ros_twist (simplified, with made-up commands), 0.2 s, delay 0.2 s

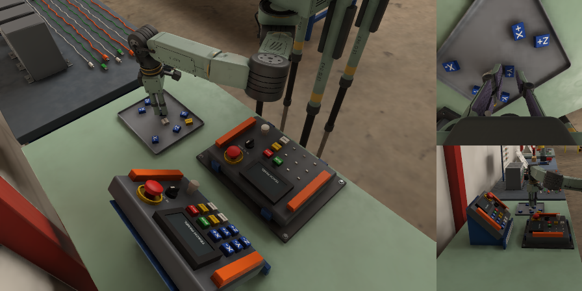R 630 -144 41, 0 0 -100, -66 -75 0, 27. Base. Camera 962 545 716, -41 -49 -77, -74 67 -3

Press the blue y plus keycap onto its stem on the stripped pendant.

twist: {linear: {x: 0.001, y: 0.000, z: -0.026}, angular: {x: 0.00, y: 0.00, z: 0.00}}
gripper: {position: 0.027}
cmd_vel: {linear: {x: 0.000, y: 0.000}, angular: {z: 0.00}}
